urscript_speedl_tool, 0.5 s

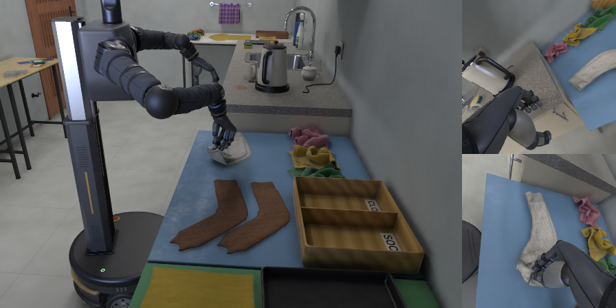R -42 595 1305, -24 94 -26, 64 35 68, 0, tips 15 39 125, 21 52 126, 4 50 126, -13 47 122, -27 49 109. L -108 472 1708, 0 100 0, -100 0 -3, 52, tips 15 -13 124, 21 -80 125, 4 -81 125, -13 -81 122, -28 -83 109. Base. Camera 670, 1 43 90, 100 -2 0

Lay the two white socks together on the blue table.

speedl(in_tool([0.001, 0.072, -0.036, 0.43, 0.00, 0.00]), a=5) # right
rq_move(254) # right
set_thumb([0.000, 0.000, 0.000]) # right
set_index([0.000, 0.000, 0.000]) # right
set_middle([0.000, 0.000, 0.000]) # right
set_ring([0.000, 0.000, 0.000]) # right
set_little([0.000, 0.000, 0.000]) # right
speedl(in_tool([0.000, 0.000, 0.000, 0.00, 0.00, 0.00]), a=5) # left
rq_move(116) # left
set_thumb([0.000, 0.000, 0.000]) # left
set_index([0.000, 0.000, 0.000]) # left
set_middle([0.000, 0.000, 0.000]) # left
set_ring([0.000, 0.000, 0.000]) # left
set_little([0.000, 0.000, 0.000]) # left
set_base([0.000, 0.000, 0.000])
